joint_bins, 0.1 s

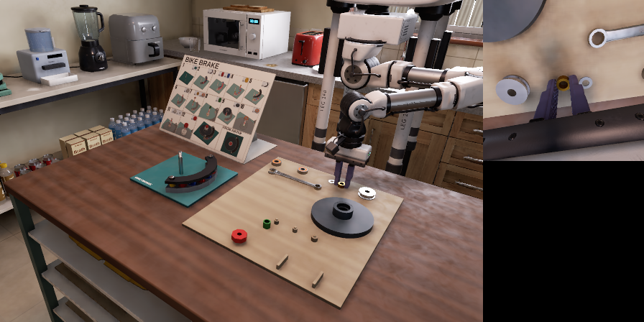R joints -85 95 95 135 90 83 128, 566 104 24, 0 0 -100, 4 -100 0, 18. Torso joints 661. Base. Camera 1441 361 536, -73 -51 -46, -58 81 2

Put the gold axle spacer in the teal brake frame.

130 130 123 128 122 130 126 0 128 128 128 128
